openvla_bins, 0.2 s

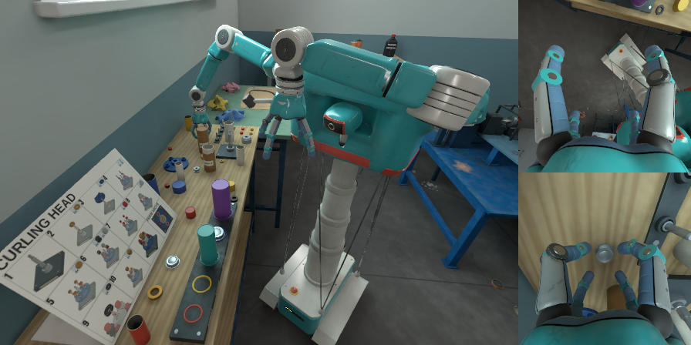R -294 -195 1376, -1 83 56, 68 42 -60, 53, tips 0 -34 123, 33 0 123, 0 32 123, -33 0 123. L 63 -71 645, -2 82 57, -77 -37 51, 126, tips 0 73 123, 73 0 123, 0 -73 123, -73 0 123. Base. Camera 663, 2 -82 -57

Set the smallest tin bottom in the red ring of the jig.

128 136 134 128 128 128 93 128 129 128 126 128 128 128 126 128 130 128 128 128 128 128 128 128 128 255 128 128 128 128 128 128 128 128 128 128 128 128 128 128 128
